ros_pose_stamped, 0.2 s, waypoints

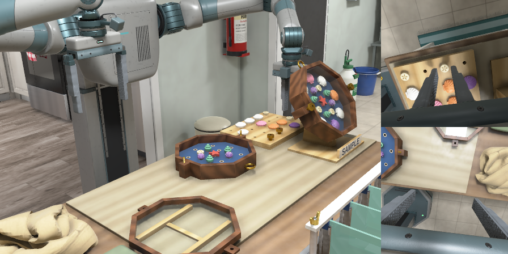R 463 -380 266, 0 0 -100, 0 -100 0, 128. L 557 358 72, 0 0 -100, 100 -7 0, 30. Base. Camera 1359 -962 566, -66 66 -34, 72 69 -5
right_pose: {position: {x: 0.4631, y: -0.3797, z: 0.2662}, orientation: {x: 1.000, y: 0.000, z: -0.001, w: 0.000}}
right_gripper: {position: 0.1280}
left_pose: {position: {x: 0.5567, y: 0.3581, z: 0.0723}, orientation: {x: -0.732, y: -0.682, z: 0.002, w: 0.000}}
left_gripper: {position: 0.0298}
base: {forward: 0.0000, left: 0.0000, turn_left: 0.000}

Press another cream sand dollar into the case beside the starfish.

right_pose: {position: {x: 0.4633, y: -0.3798, z: 0.2661}, orientation: {x: 1.000, y: 0.000, z: -0.001, w: 0.000}}
left_pose: {position: {x: 0.5567, y: 0.3578, z: 0.0668}, orientation: {x: -0.732, y: -0.682, z: 0.002, w: 0.000}}
base: {forward: 0.0000, left: -0.0002, turn_left: 0.000}
